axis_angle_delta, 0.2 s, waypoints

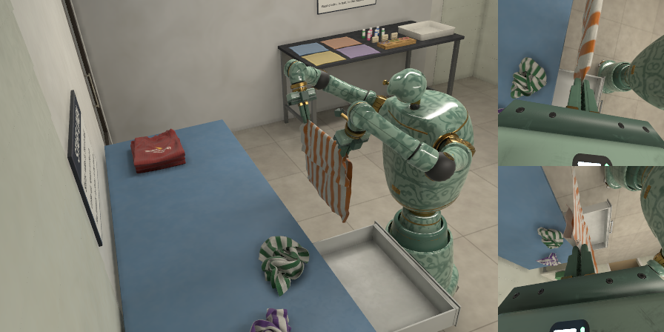R 516 -149 1205, 0 47 -88, -100 1 0, 4. L 512 153 1201, 0 -46 -89, -100 0 0, 3. Base. Camera 1209 1340 1986, -24 -82 -51, -94 33 -9

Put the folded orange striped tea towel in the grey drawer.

right position: -0.1 0.0 0.1; rotation: -0.95 -0.31 -0.03 0.1; gripper: 0.0
left position: -0.1 0.1 0.1; rotation: -0.37 -0.92 0.14 0.1; gripper: 0.5
base: -0.7 5.2 0.1
